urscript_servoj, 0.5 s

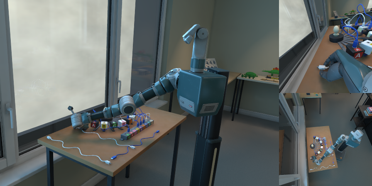R joints 51 20 -4 22 -41 -85 162, 573 -562 13, 27 -64 -72, -89 -44 6, 9, tips 18 29 125, 15 64 126, 6 43 74, -10 40 66, -21 39 59. Torso joints 732. Base. Camera 872 1021 714, -42 -87 -26, -91 41 7
servoj([0.8832, 0.3532, -0.0779, 0.3774, -0.7090, -1.4827, 2.8208])
rq_move(231)
set_thumb([0.018, 0.029, 0.125])
set_index([0.015, 0.064, 0.126])
set_middle([0.006, 0.043, 0.074])
set_ring([-0.010, 0.040, 0.066])
set_little([-0.021, 0.039, 0.059])
set_torso([0.732])
set_base([0.000, 0.000, 0.0000])

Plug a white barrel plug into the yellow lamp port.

servoj([0.8800, 0.3556, -0.0772, 0.3672, -0.7073, -1.4781, 2.8218])
rq_move(255)
set_thumb([0.015, 0.038, 0.124])
set_index([0.017, 0.051, 0.125])
set_middle([0.006, 0.044, 0.073])
set_base([0.000, 0.000, -0.0002])
